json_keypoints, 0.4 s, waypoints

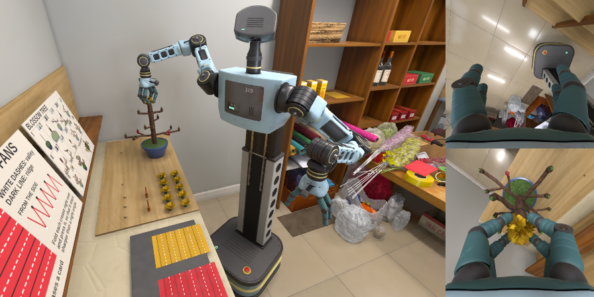R 181 -613 363, 0 0 -100, 98 18 0, 20, tips 19 -18 131, 19 19 131, -19 19 131, -19 -19 131. L 259 398 215, 0 0 -100, 0 -100 0, 112, tips 19 66 131, 19 -66 131, -19 -66 131, -19 66 131. Base. Camera 897 556 751, -68 -57 -47, -65 76 2
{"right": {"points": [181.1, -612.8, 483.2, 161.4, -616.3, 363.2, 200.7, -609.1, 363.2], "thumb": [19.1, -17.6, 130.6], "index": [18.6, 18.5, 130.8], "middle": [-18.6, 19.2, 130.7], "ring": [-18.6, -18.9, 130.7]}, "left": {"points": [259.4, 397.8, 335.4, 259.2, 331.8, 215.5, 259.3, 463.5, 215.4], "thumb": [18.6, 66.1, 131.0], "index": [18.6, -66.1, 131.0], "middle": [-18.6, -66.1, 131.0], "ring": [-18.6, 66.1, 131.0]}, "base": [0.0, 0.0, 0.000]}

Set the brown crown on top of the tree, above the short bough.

{"right": {"points": [181.0, -614.1, 482.9, 172.3, -604.8, 363.0, 189.7, -623.0, 362.9], "thumb": [18.7, -5.6, 126.1], "index": [20.6, -0.4, 123.7], "middle": [-16.6, -0.7, 121.9], "ring": [-16.6, -1.2, 123.9]}, "left": {"points": [259.6, 397.4, 335.5, 259.2, 331.4, 215.6, 259.2, 463.1, 215.5]}, "base": [-0.1, -0.2, 0.000]}
